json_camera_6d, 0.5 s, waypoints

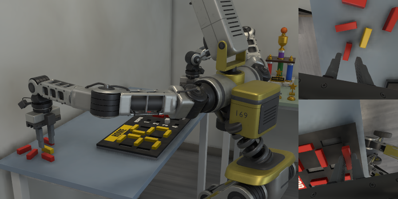R 204 8 1662, 0 95 31, 92 12 -37, 15. L -364 151 1223, 1 95 31, 59 -26 77, 33. Base. Camera 592, 0 -95 -31
{"right": {"position": [0.204, 0.008, 1.662], "rotation": [0.387, -0.287, 0.876, 0.922, 0.116, -0.369], "gripper": 0.015}, "left": {"position": [-0.364, 0.151, 1.223], "rotation": [-0.811, -0.175, 0.558, 0.585, -0.259, 0.768], "gripper": 0.033}, "base": [0.000, 0.000, 0.000]}

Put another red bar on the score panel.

{"right": {"position": [0.204, 0.010, 1.662], "rotation": [0.404, -0.285, 0.869, 0.915, 0.120, -0.386], "gripper": 0.000}, "left": {"position": [-0.366, 0.157, 1.223], "rotation": [-0.811, -0.178, 0.557, 0.585, -0.255, 0.770], "gripper": 0.033}, "base": [0.000, 0.000, 0.000]}
